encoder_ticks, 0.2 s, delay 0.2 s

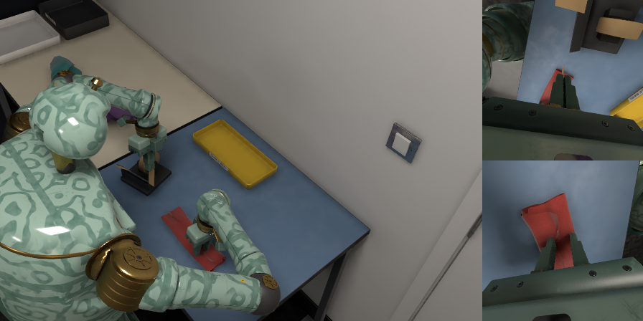R joints 67 30 -85 111 101 -104 22, 370 -78 33, -14 8 -99, -99 0 14, 26. L joints 73 52 -67 128 127 -117 35, 367 181 168, -12 -15 -98, 96 22 -15, 1. Torso joints 287. Base. Camera -96 -734 1282, 46 51 -73, 78 -63 5
2816,2391,1081,3310,3202,868,2297,26,2882,2640,1288,3504,3497,715,2450,1,287,0,0,2048

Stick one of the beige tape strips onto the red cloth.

2813,2391,1081,3306,3201,871,2292,26,2880,2462,1245,3423,3396,696,2467,0,287,0,0,2048
